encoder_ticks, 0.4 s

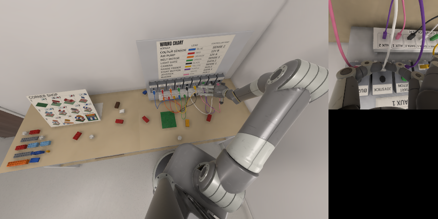R joints 1 49 4 105 -61 -41 -44, 724 184 177, 51 60 -62, -73 68 7, 5, tips 0 -15 156, 30 125 157, 0 14 160, -30 124 158. Torso joints 853. Base. Head 33 62. Camera -7 190 923, 40 26 -88, 54 -84 0
2063,2604,2094,3246,1353,1577,1551,5,0,-15,156,30,125,157,0,14,160,-30,124,158,853,0,0,2048,2423,2753

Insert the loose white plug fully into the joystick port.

2056,2606,2098,3239,1355,1582,1551,6,0,-16,158,30,125,157,0,12,159,-30,125,157,853,0,0,2048,2423,2753
